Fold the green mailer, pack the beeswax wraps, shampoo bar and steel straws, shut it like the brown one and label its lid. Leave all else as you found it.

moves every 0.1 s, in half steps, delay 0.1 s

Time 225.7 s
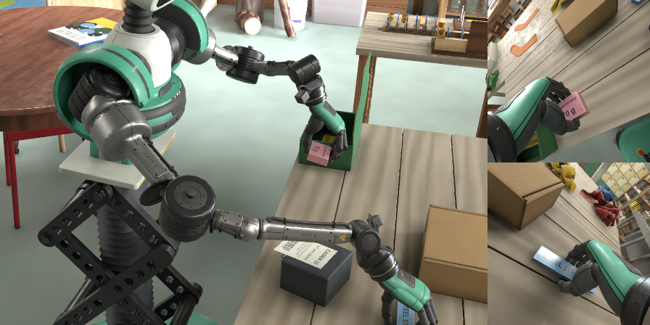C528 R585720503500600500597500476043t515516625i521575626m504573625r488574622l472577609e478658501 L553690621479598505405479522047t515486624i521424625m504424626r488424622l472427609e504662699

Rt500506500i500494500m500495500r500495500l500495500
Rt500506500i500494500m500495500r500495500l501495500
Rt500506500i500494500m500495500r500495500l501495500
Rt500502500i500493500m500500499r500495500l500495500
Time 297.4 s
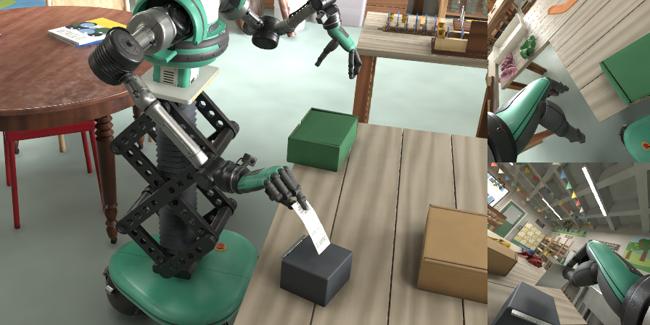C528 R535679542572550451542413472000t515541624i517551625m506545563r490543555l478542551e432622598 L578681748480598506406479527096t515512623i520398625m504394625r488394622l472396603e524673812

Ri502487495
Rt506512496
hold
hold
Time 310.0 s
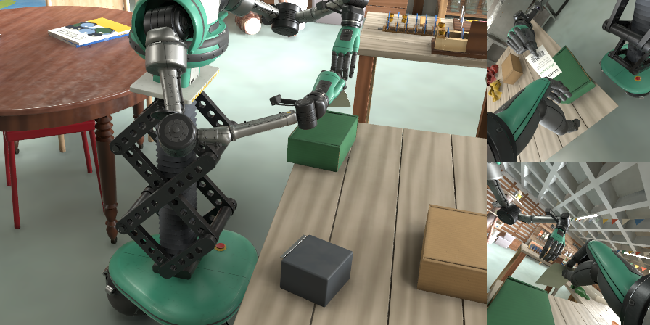C528 R565672686537552577523414546000t515541624i517551625m506545563r490543555l478542551e463681622 L579677734511598518536479591051t515486624i521420625m504420625r488419622l472417609e540659806

hold
R499500497500500500500 L500498500
Re500504506
hold
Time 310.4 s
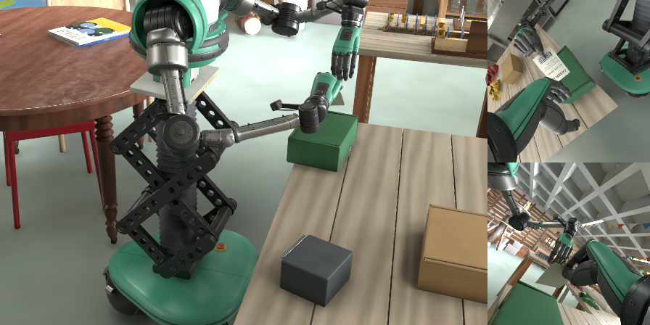C528 R563674690533550580519413546000t515541624i517551625m506545563r490543555l478542551e465683624 L579676734511598518536479591051t515486624i521420625m504420625r488419622l472417609e540659806

hold
hold
hold
hold
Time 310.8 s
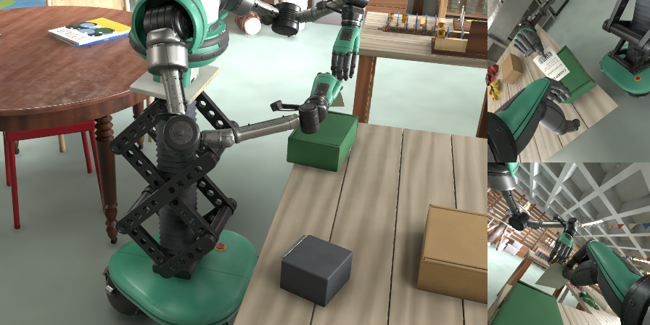C528 R563674690533550580519413546000t515541624i517551625m506545563r490543555l478542551e465683625 L579676734511598518536479591051t515486624i521420625m504420625r488419622l472417609e540659806

L498500499
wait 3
R499520502 L489514472
R501538503 L480528445
R501548503 L474536433500502500500
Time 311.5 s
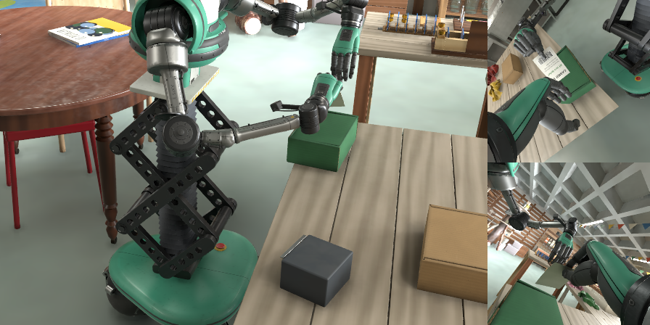C528 R563675690533550580519413546000t515541624i517551625m506545563r490543555l478542551e464683625 L578678733511598518536479591051t515486624i521420625m504420625r488419622l472417609e540659805

R503546499 L474534433
R498540495 L474534433
R493534489 L476532438
R493532485 L485520460
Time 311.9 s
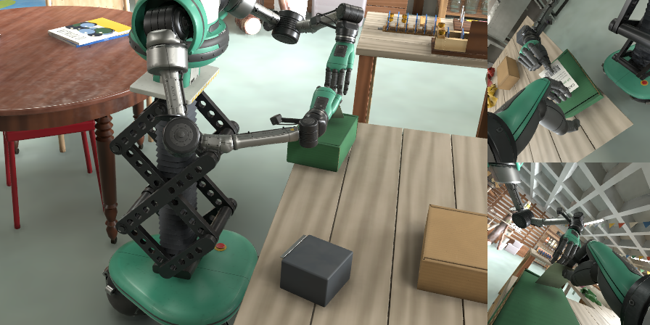C528 R563685690533550580519413546000t515541624i517551625m506545563r490543555l478542551e464685628 L573685718511598518537479591051t515486624i521420625m504420625r488419622l472417609e541664797

R493530485 L492508486
R494528487 L498500499
R493528489
R494528487
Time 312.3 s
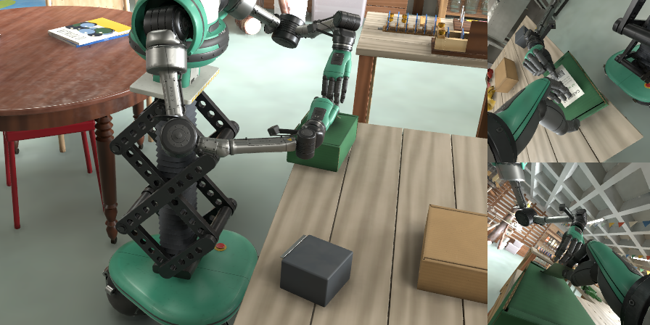C528 R562692687533550580519413546000t515541624i517551625m506545563r490543555l478542551e462686628 L571688713511598518537479591051t515486624i521420625m504420625r488419622l472417609e541665794

R494526487 L500502500
R496516492 L496516492
L493532485
L492540482
